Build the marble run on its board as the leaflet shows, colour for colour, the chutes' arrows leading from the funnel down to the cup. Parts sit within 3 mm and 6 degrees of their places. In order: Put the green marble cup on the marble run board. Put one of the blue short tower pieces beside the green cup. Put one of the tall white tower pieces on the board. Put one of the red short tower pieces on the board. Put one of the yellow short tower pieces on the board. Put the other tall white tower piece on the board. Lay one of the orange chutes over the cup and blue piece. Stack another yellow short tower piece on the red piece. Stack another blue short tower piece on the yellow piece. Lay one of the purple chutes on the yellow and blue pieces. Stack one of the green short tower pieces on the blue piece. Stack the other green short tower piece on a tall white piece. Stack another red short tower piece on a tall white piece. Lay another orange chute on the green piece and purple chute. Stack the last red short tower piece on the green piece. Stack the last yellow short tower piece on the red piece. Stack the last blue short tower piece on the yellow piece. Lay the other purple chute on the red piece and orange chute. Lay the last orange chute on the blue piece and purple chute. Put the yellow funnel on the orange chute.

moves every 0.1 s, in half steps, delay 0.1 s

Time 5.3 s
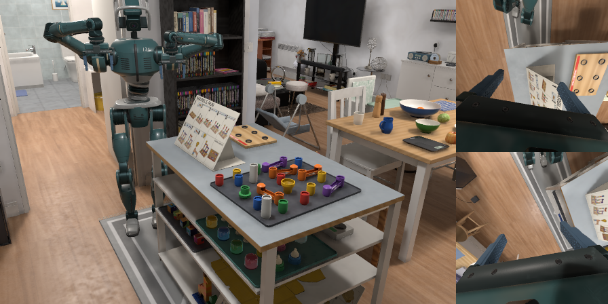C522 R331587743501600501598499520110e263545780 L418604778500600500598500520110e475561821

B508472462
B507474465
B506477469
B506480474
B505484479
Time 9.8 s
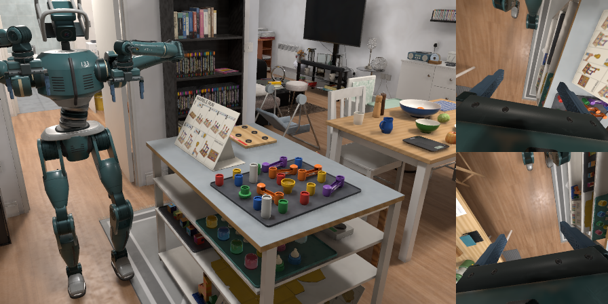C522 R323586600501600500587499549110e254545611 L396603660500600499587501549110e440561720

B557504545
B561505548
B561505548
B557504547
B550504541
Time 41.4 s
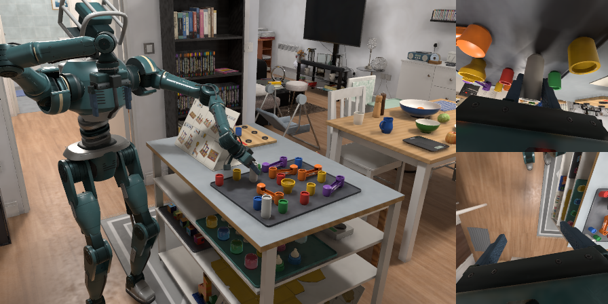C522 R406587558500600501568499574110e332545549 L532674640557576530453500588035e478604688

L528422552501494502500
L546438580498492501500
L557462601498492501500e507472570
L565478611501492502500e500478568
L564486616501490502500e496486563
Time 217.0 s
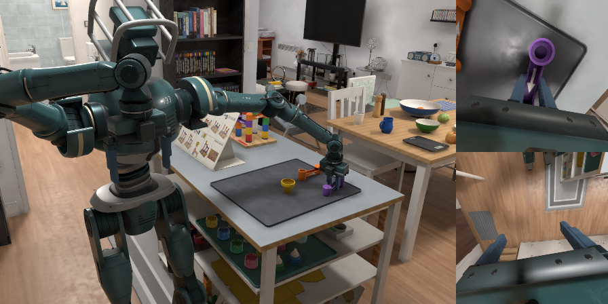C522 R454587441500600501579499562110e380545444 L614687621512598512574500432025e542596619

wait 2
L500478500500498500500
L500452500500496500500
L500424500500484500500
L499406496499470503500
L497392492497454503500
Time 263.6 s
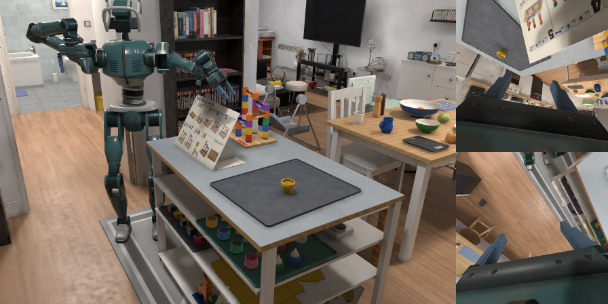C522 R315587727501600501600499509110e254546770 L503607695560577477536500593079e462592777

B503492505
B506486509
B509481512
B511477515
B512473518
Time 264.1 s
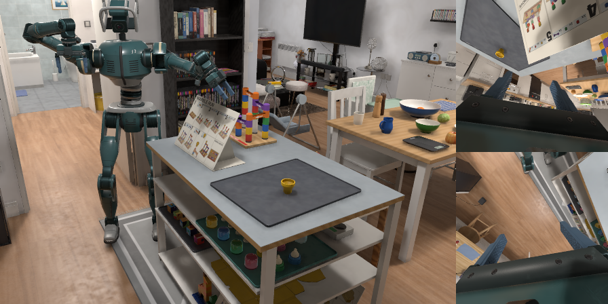C522 R312587722501600501599499512110e249545762 L501607696561577479533500594079e457592777

B513469520
B515467521
B516465522
L499500498 B516465523
B516465523
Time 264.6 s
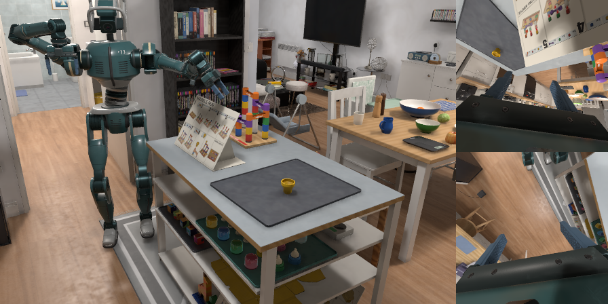C522 R305587710501600501598499520110e239546744 L496607699562577484526500597079e444592776

B515466522
B514468520
B513471519
B511475517
B509479514
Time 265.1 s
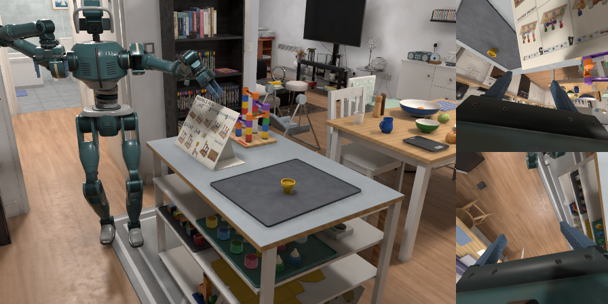C522 R299587697501600501596499528110e231546726 L490607701563577489518500598079e433592774

B507484510
B505490507
B502495503
B504496503
B511492508
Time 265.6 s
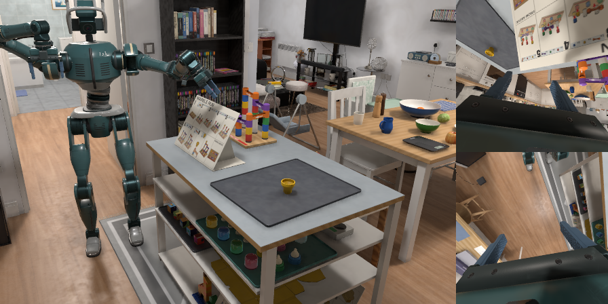C522 R297587692501600501595499530110e229546720 L488607701563577491515500599079e429592773

B522485515
B532478522
B539472527
B543469530
B544469530
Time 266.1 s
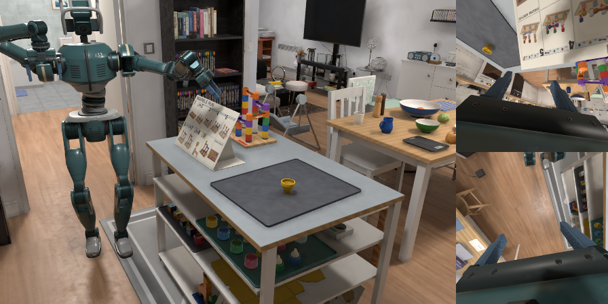C522 R300587676500600501593499536110e230545701 L490607698564577495509500600079e427592766

B542471529
B537474526
B531478522
B522484516
B512491508
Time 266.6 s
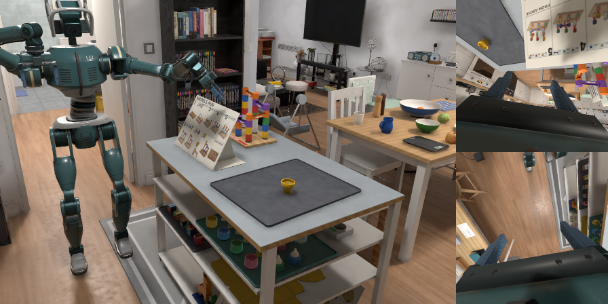C522 R307587649500600501589499547110e235546664 L494607692564577502498499600079e424592752

B507497504
B513498508
B527495516
L504504494500500500500 B541491523
L503506491 B551488528
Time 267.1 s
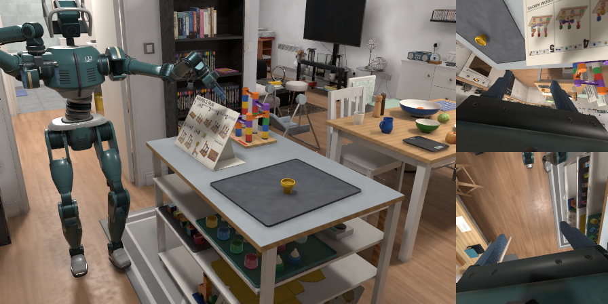C522 R314586641501600500586499550110e243545650 L499607691564577504494500600079e427592746

B556488531
B556488532
B552489530
B544490525
B532493518
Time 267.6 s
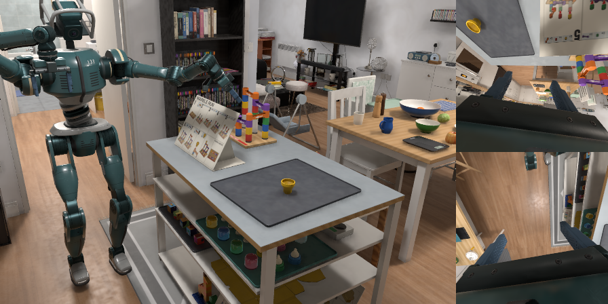C522 R336587616500600501581499559110e262546622 L514608686563577511483500599079e436592735

B517496510
B507499504
B508500500
B518499499
B531498500
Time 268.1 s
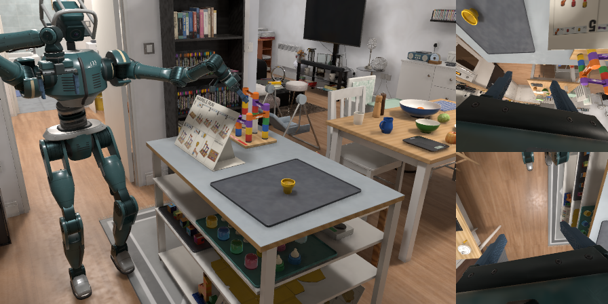C522 R344586608500600501579499562110e272545609 L520607683563577513480500598079e442592728

B542497500
B551497500
B557496499
B562496499
B565496500
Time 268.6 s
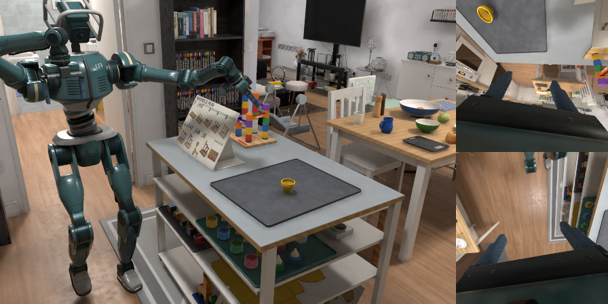C522 R359587586500600501579499562110e287546586 L535607661563577513480500598079e458592705

B565496500
B565496500
B563496499
B559496499
B552496500
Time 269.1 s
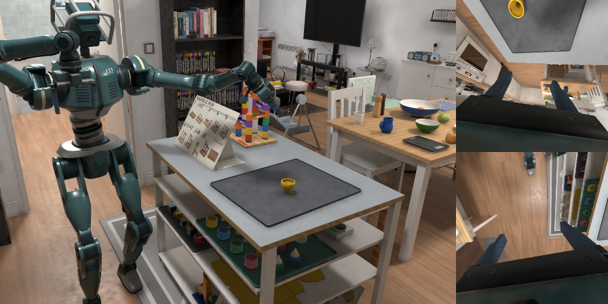C522 R379587556500600501579499562110e307546557 L555607631563577513480500598079e478592675

B544497500
B535498500
B525499500
B514499500
hold
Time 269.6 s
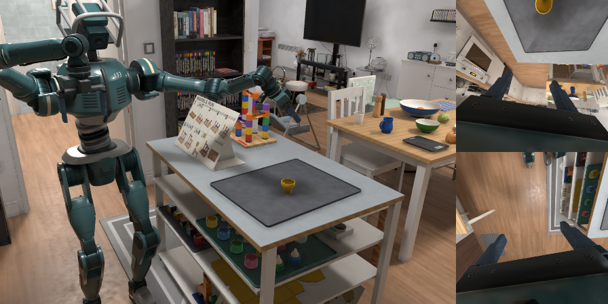C522 R390587540500600501579499562110e316546543 L566608615563577513480500598079e487592662

hold
hold
hold
hold
hold
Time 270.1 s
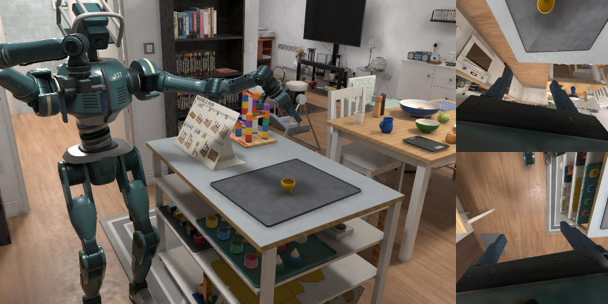C522 R391587539500600501579499562110e317546543 L567607614563577513480500598079e487592661

hold
L500524500
L500552500
L499582503
L499602503
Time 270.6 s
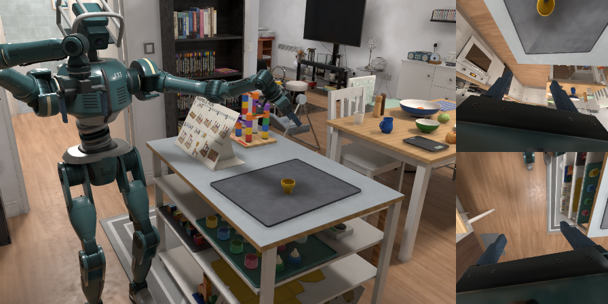C522 R391587539500600501579499562110e317546543 L567615614563577513480500598079e487598663

L499620503
L499624503
L497628503
L496624501e486542503
L498614501
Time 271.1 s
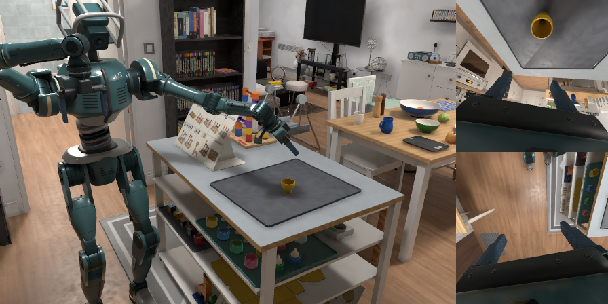C522 R391587539500600501579499562110e317546543 L566648615563577513480500598079e484611666

L499602503
L498574501
L498548501
L498524501
L500510500
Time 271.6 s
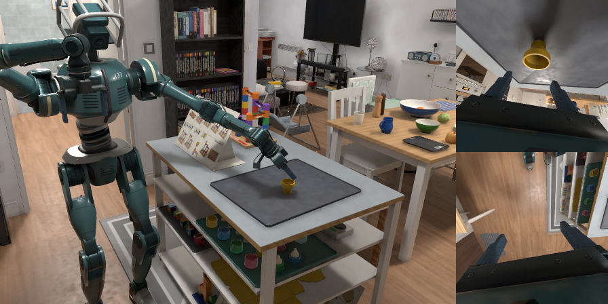C522 R391587539500600501579499562110e317546543 L566669616563577513480500598079e481617663

hold
hold
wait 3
L500498500
hold
hold
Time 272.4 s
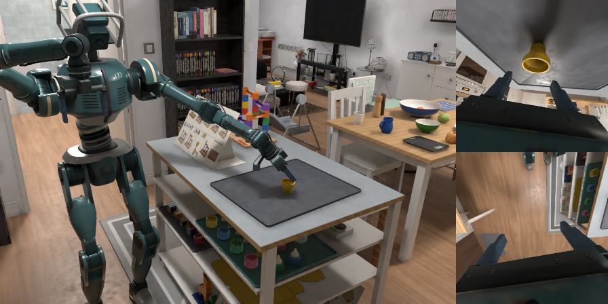C522 R391587539500600501579499562110e317546543 L566670615563577513480500598079e481617663

hold
L499516503
L497532505
L499542503
L500542500
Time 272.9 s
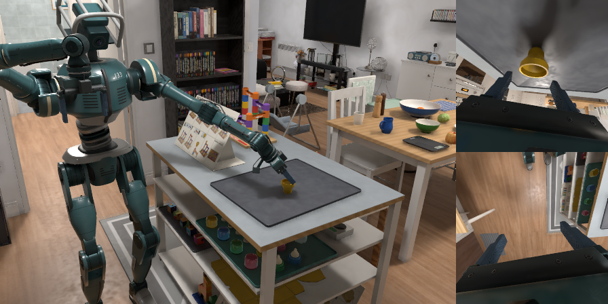C522 R391587539500600501579499562110e317546543 L566675616563577513479500598079e479619661

L500532500
L498522501
L500510500
hold
hold
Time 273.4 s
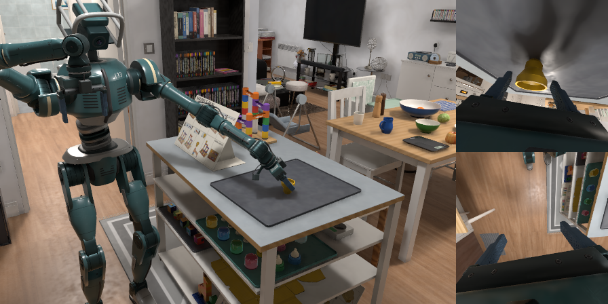C522 R391587539500600501579499562110e317546543 L566681616563577513480500598079e478620659

L499500498500500500468
hold
hold
hold
hold
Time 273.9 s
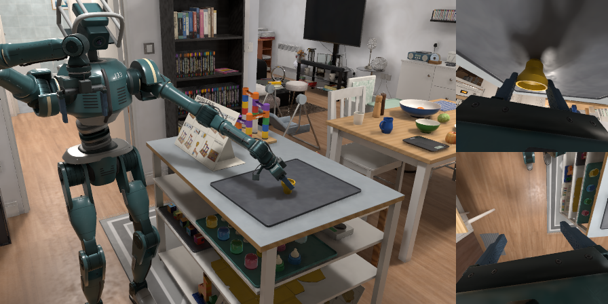C522 R391587539500600501579499562110e317546543 L566681616563577513480500598057e478620658

hold
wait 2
L500476500
L499446503
L501418515498496501500
L499400528499494503500e527470554
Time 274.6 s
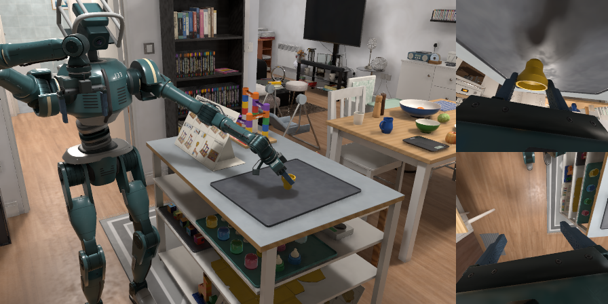C522 R391587539500600501579499562110e317546543 L566670617563577513479500598057e481618665

L498400556501492502500e526464576
L497412585501492502500e521470592
L495432609499490503500
L494450620499490503500
L494458627501488502500
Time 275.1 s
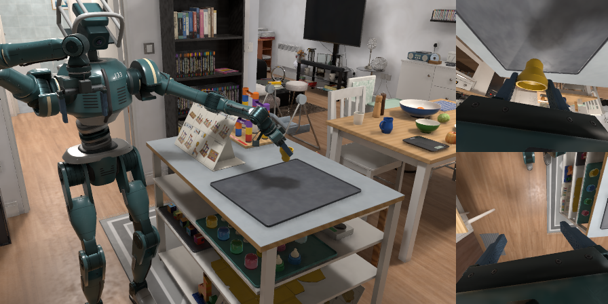C522 R391587539500600501579499562110e317546543 L564650637561578517472501596057e485612684

L493462629501488502500
L493464631499486503500
L493466629499486503500
L489464630501486502500
L486464627501486502500
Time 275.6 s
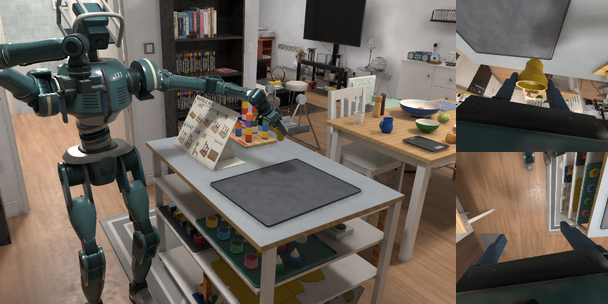C522 R391587539500600501579499562110e317546543 L561638675557578524460500592057e479594718

L485464625499486503500
L481466627499486503500e455390555
L480466627501486502500e450402544
L480466627501486502500
L475466627501486502500
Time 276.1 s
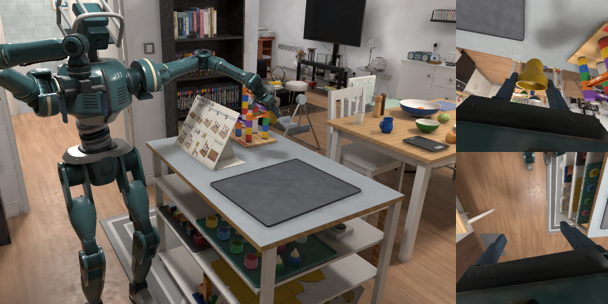C522 R391587539500600501579499562110e317546543 L556629710553579531449500586057e467566732

L473466627500484500500
L473468625502486499500
L471470626502486499500
L468468625502486499500
L468468625502486499500
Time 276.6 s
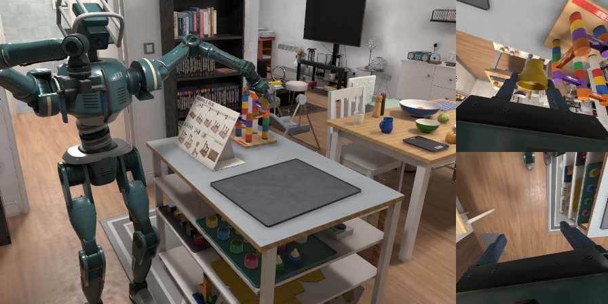C522 R391587539500600501579499562110e317546543 L548620744549579538438500578057e452554739

L468468625502486499500
L469470622500488500500
L467470623502488499500
L467468623502488499500
L468468625502488499500
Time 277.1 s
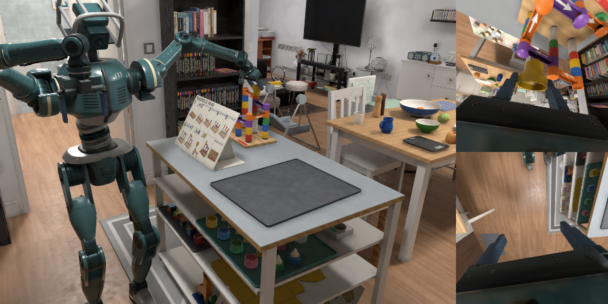C522 R391587539500600501579499562110e317546543 L539612778544578544429500570057e442553744

L468468625502490499500
L469470622502492499500
L471472620502492499500
L473482613502492499500
L475494601502494499500
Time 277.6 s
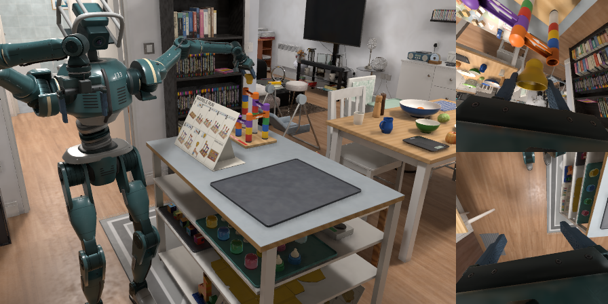C522 R391587539500600501579499562110e317546543 L530605812541577548423500564057e443563747

L484510566
L492522532
L499518511
L499508504
hold
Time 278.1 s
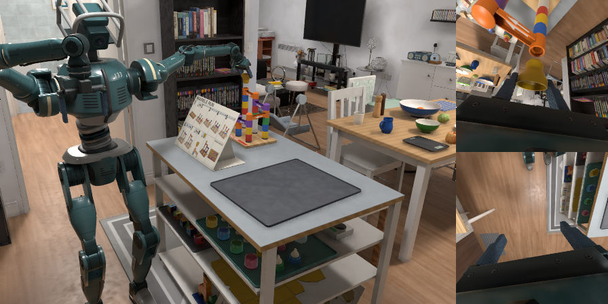C522 R391587539500600501579499562110e317546543 L528609822541577549423500563057e447569747

hold
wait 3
L501500497
hold
hold
hold
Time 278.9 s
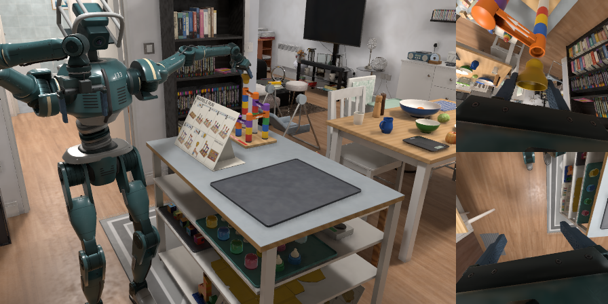C522 R391587539500600501579499562110e317546543 L528609821541577549423500563057e447569747

L499512498
L499524498
L499528498
L499528498
L500522500
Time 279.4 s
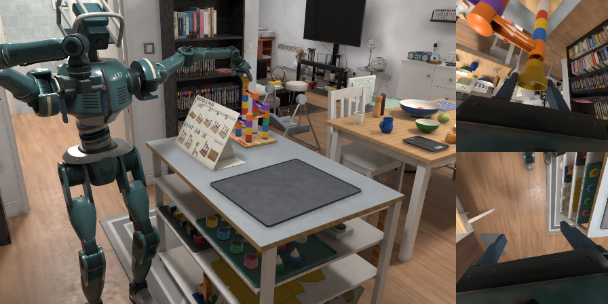C522 R391587539500600501579499562110e317546543 L528614821541577549423500563057e446571748

L500516500
L500510500
L500506500
L500504500
hold
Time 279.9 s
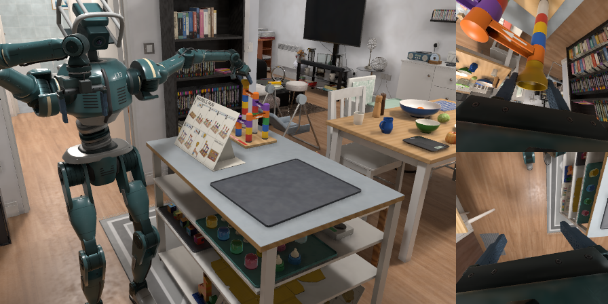C522 R391587539500600501579499562110e317546543 L528617821541577549423500563057e446572749

hold
hold
hold
L500500500500500500522
hold
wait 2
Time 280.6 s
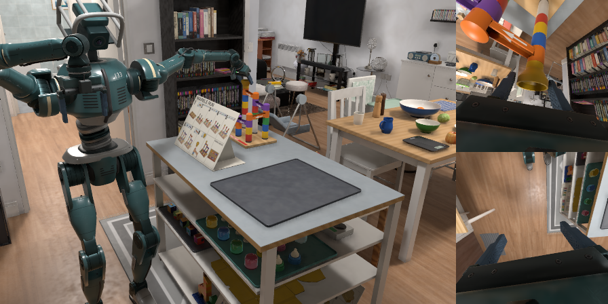C522 R391587539500600501579499562110e317546543 L528617821541577550423500563074e446572749

hold
hold
L500490500
L500470500
L494446496
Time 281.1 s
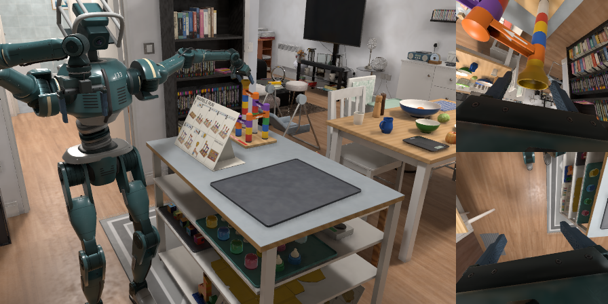C522 R391587539500600501579499562110e317546543 L528614821541577549423500563079e446571748

L489426487
L478428474e458440501
L464448457e434432505
L461472454
L468490462
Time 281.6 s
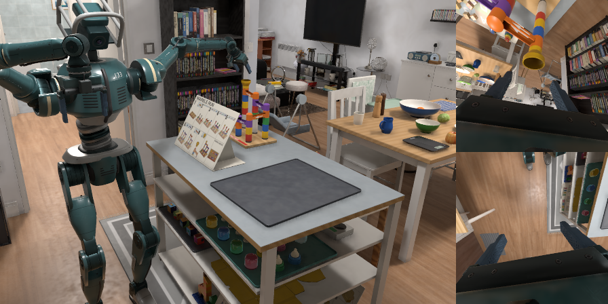C522 R390587539500600501579499562110e317546543 L521599813540577550423500563079e433556749

L482500477
L492504490
L497502497
hold
hold
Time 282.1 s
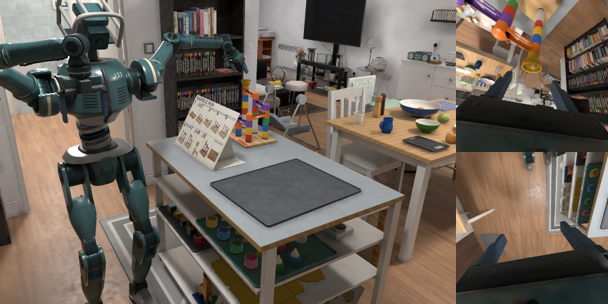C522 R391587539500600501579499562110e317545543 L518599809541577550423500563079e429554749

hold
hold
hold
hold
hold
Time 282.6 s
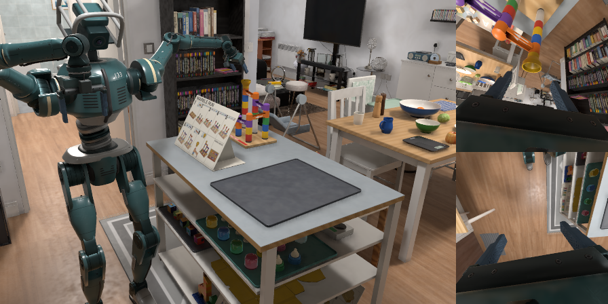C522 R391587539500600501579499562110e317545543 L518599809541577549423500563079e429554749

hold
hold
hold
hold
hold
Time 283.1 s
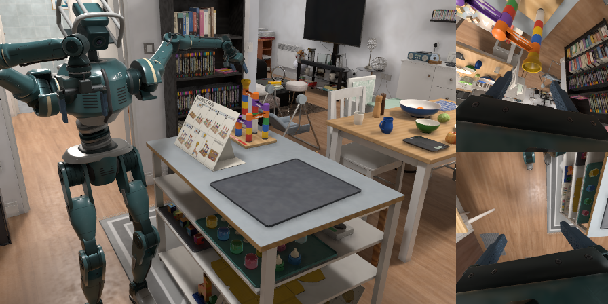C522 R391587539500600501579499562110e317545543 L518599809541577549423500563079e429554749

done
